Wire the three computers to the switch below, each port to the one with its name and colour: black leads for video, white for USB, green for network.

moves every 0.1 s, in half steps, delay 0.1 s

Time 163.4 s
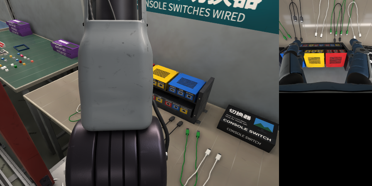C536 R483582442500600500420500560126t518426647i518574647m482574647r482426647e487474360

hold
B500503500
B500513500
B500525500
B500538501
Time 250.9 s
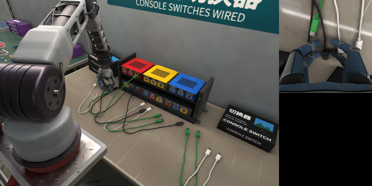C536 R448664496500600500407500537030t518477647i518523646m482523646r482477646e442529436

Ri500496500r500505500
Rt500505500i500496500m500495500r500504500
Rt500505500i500496500m500495500r500504500
Rt500505500i500496500m500495500r500504500
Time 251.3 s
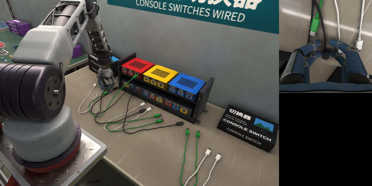C536 R448664496500600500407500537020t518482647i518518646m482518647r482482646e442529436

Rt500505500i500496500m500499500r500499500
Rt500505500i500496500m500501500
Rt500505500i500496500
Rt500505500i500496500
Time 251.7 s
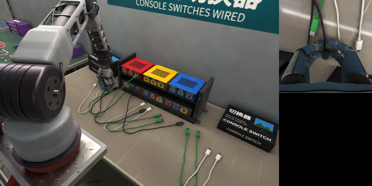C536 R448664496500600500407500537009t518488647i518514646m482517647r482481647e442528436

Rt500505500i500496500
Rt500505500i500496500
Rt500505500i500495500
Rt500506500i500495500
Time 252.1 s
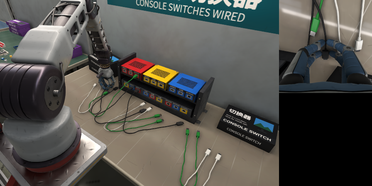C536 R448664496500600500407500537002t518492647i518510647m482518647r482481647e442528436

Rt500507499i500494499
Ri500492499
Rt500511494i500486493m500488496r500511496
Rt500527483i500464477m500466482r500534483
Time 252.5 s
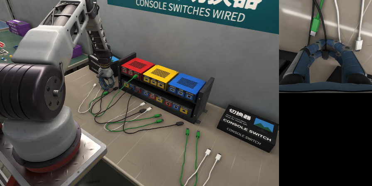C536 R448664496500600500407500537001t519493649i518510648m482518647r482481646e442528436

Rt500540469i500450455m500451463r500548464
Rt500543465i500447448m500448456r500551458
Rr500550459
Rm500448457r500549460
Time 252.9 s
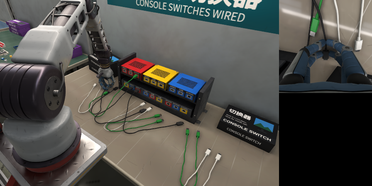C536 R448664496500600500407500537000t519494647i518509647m482515646r482486644e442529436

R499502497
R494490491
R489472481
R491448466500502500500
R503438452500506500500
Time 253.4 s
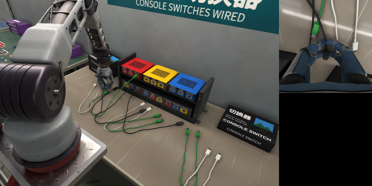C536 R446660493500600500407500538000t519494647i518509647m482515646r482486644e442525435

R533446445501512498500
R563462441499516497500
R577472441498518499500
R578476443500518500500
